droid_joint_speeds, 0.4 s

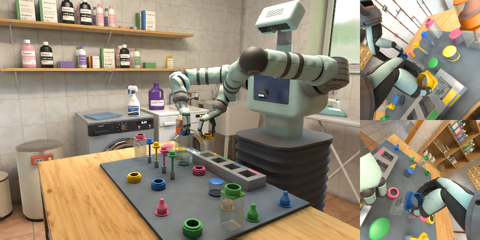R joints 69 63 -66 114 102 -58 13, 440 -108 1041, 0 0 -100, 39 92 0, 33, tips 13 16 104, 19 61 105, 4 61 106. L joints 107 8 -96 109 90 -100 153, 323 -118 1003, 0 5 -100, -99 12 0, 33, tips 13 -15 104, 18 -61 106, 3 -60 105. Torso joints 325. Base. Camera 979 761 1284, -50 -84 -19, -86 51 0

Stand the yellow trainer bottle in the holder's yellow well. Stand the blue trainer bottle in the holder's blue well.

[-0.06, 0.09, 0.02, 0.03, 0.03, 0.03, -0.09, 0.78, 0.000, 0.000, 0.000, 0.000, 0.000, 0.000, 0.000, 0.000, 0.000, -0.03, -0.02, -0.02, -0.02, -0.04, 0.01, 0.00, 0.58, -0.002, 0.058, 0.014, 0.002, -0.035, 0.008, -0.001, -0.024, 0.007, 0.000, 0.000, 0.000, 0.000]
